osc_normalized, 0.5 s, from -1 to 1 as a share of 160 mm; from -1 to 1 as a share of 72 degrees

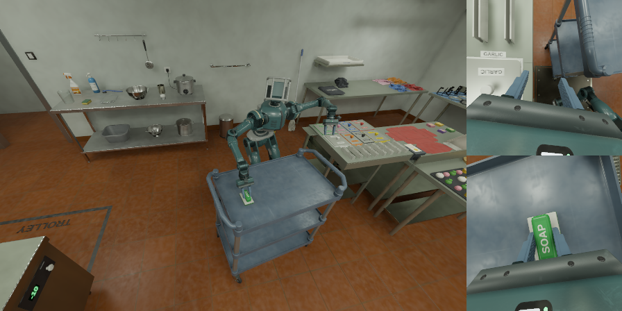R 558 -618 876, 49 -8 -87, -17 -99 0, 34. L 447 296 1024, 43 -25 -87, -50 -87 0, 61. Base. Camera 1167 -1115 1882, -65 40 -64, 51 86 3

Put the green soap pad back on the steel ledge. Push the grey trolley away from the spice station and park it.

[-0.442, 0.098, 0.003, 0.004, 0.001, 0.003, 1.00, 0.000, 0.000, 0.000, 0.000, 0.000, 0.000, -0.10, 0.000, 0.000, 0.000]
